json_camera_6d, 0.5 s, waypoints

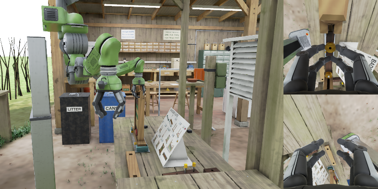R -123 74 864, 0 98 19, -99 -3 16, 34, tips 19 -25 147, 18 25 147, -18 24 146, -18 -25 147. L -23 15 1746, 0 98 18, 99 -3 14, 23, tips 18 18 146, 18 -21 146, -18 -6 146, -18 6 146. Base. Camera 1364, 1 -98 -18
{"right": {"position": [-0.123, 0.074, 0.864], "rotation": [-0.161, 0.183, -0.970, -0.987, -0.032, 0.157], "gripper": 0.034, "thumb": [0.019, -0.025, 0.147], "index": [0.018, 0.025, 0.147], "middle": [-0.018, 0.024, 0.146], "ring": [-0.018, -0.025, 0.147]}, "left": {"position": [-0.023, 0.015, 1.746], "rotation": [-0.142, -0.174, 0.974, 0.990, -0.028, 0.139], "gripper": 0.023, "thumb": [0.018, 0.018, 0.146], "index": [0.018, -0.021, 0.146], "middle": [-0.018, -0.006, 0.146], "ring": [-0.018, 0.006, 0.146]}, "base": [0.000, 0.000, 0.000]}

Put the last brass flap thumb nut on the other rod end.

{"right": {"position": [-0.123, 0.073, 0.864], "rotation": [-0.161, 0.182, -0.970, -0.987, -0.032, 0.158], "gripper": 0.034, "thumb": [0.019, -0.025, 0.147], "index": [0.018, 0.025, 0.147], "middle": [-0.018, 0.025, 0.146], "ring": [-0.018, -0.024, 0.147]}, "left": {"position": [-0.023, 0.020, 1.747], "rotation": [-0.243, -0.173, 0.954, 0.970, -0.035, 0.241], "gripper": 0.008, "thumb": [0.018, 0.011, 0.143], "index": [0.018, -0.011, 0.143], "middle": [-0.018, 0.003, 0.141], "ring": [-0.018, -0.003, 0.142]}, "base": [0.000, 0.000, 0.000]}
